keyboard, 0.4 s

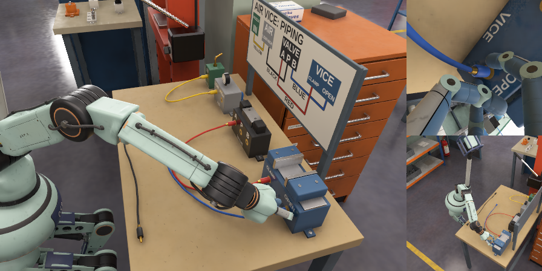R 194 660 471, 59 76 27, 69 -65 32, 38, tips 0 28 102, 22 12 146, -22 18 148. Base. Camera 711, 0 64 76, 100 -1 0

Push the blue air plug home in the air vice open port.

> a9 f1 s1 x2 middle 1 -4 -1
